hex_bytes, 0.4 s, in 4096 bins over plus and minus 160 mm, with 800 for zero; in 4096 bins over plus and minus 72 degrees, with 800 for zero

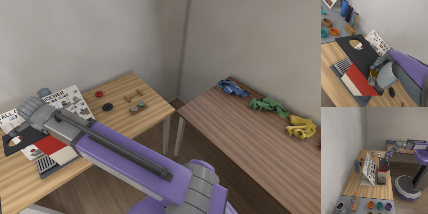R -521 588 379, 0 100 -2, -82 1 57, 20, tips 15 30 121, 24 64 123, 6 65 123, -9 31 76, -17 31 67. Base. Camera 894, 0 75 66, 100 0 0

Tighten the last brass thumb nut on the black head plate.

80780880680A7FCCB4F178058107FC7F57E57F38017DF7EC8047ED7C280A7EC7B3800800800
